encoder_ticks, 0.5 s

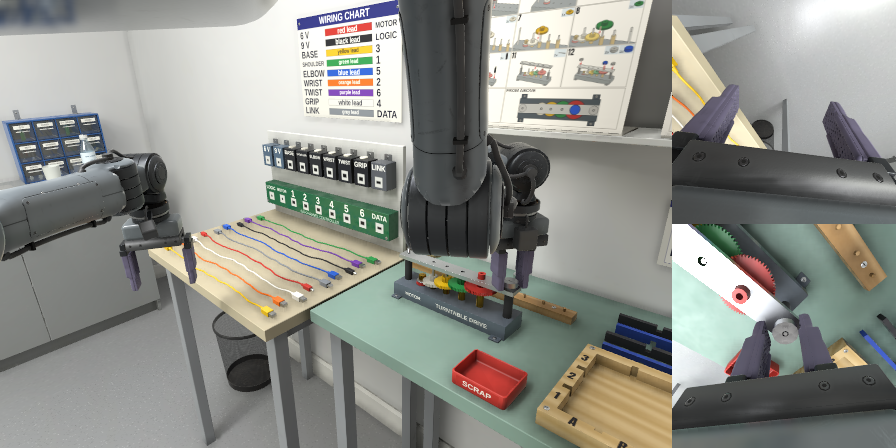R joints 4 5 31 85 71 -92 82, 315 -516 886, 0 0 -100, -8 -100 0, 34. L joints 11 -4 -17 80 2 -91 16, 481 108 896, 0 0 -100, 0 100 0, 94. Torso joints 610. Base. Camera -295 -109 1261, 93 -15 -35, -18 -98 -5
2093,2106,2397,3012,2859,999,2984,34,2177,2008,1851,2953,2066,1008,2232,94,610,0,0,2048

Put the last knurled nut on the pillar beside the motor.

2039,2155,2335,3074,2819,919,3090,34,2177,2008,1851,2955,2066,1006,2231,94,609,0,0,2048
